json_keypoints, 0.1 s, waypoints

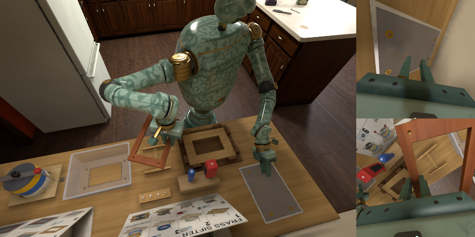R 280 -465 279, 0 1 -100, -78 -63 0, 20. L 588 -123 47, 65 -27 -71, 66 -28 70, 24. Base. Camera 582 -626 854, -51 35 -78, 60 80 -2
{"right": {"points": [280.5, -465.7, 399.1, 295.9, -452.5, 279.1, 264.9, -477.6, 279.0]}, "left": {"points": [510.4, -91.3, 132.8, 602.6, -129.4, 62.6, 573.5, -117.2, 31.7]}, "base": [0.0, 0.0, 0.000]}

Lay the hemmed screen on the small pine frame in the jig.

{"right": {"points": [275.6, -481.3, 354.6, 283.3, -475.3, 234.5, 267.6, -488.5, 234.6]}, "left": {"points": [510.6, -92.3, 133.4, 603.2, -129.6, 63.2, 574.0, -117.7, 32.3]}, "base": [0.2, -0.4, 0.000]}
